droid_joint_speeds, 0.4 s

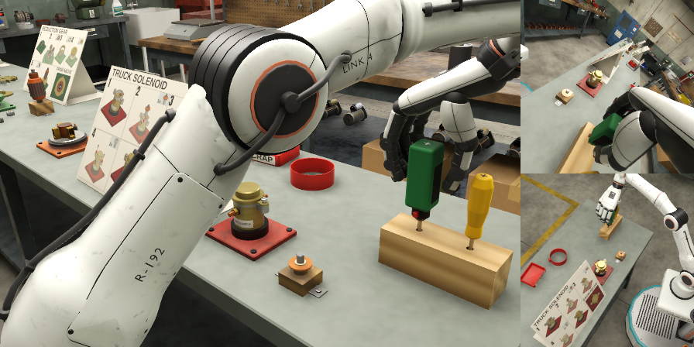R joints 29 37 53 -8 125 -149, 641 -180 173, 1 -1 -100, 17 98 0, 60, tips 21 26 177, 30 107 178, 6 107 178, -18 107 173, -39 110 155. Torso joints 410. Base. Camera -64 -349 499, 75 51 -42, 55 -84 -4

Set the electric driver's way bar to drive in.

[-0.01, 0.13, -0.20, 0.05, -0.03, 0.26, 0.56, 0.000, 0.000, 0.000, 0.000, 0.000, 0.000, 0.000, 0.000, 0.000, 0.000, 0.000, 0.000, 0.000, 0.000, 0.000, 0.000, 0.000, 0.000, 0.000]
